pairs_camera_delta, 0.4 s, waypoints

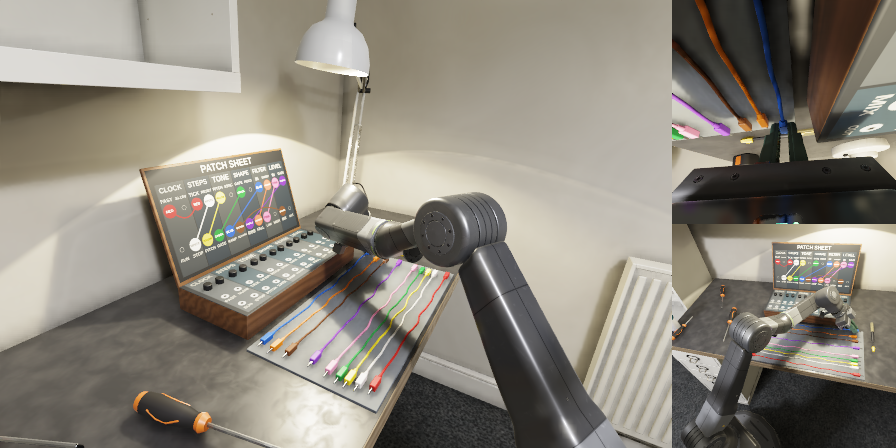R 93 73 1030, 28 55 79, -84 -25 47, 10. Camera 1183, 5 -94 -33

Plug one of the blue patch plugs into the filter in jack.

position x=-6 y=-43 z=-33 rotation rx=-6.4 ry=+6.4 rz=+23.0 grip=-10
